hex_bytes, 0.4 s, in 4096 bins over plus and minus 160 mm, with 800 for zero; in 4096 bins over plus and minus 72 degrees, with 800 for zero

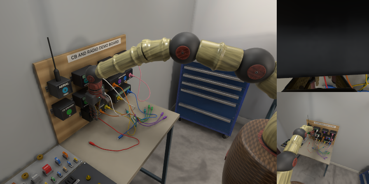R -232 630 791, -12 98 16, 54 -7 84, 11. Camera 743, 0 52 86, 100 -1 0

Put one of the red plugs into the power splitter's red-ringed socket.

7EE7F87F67FC8017FED39
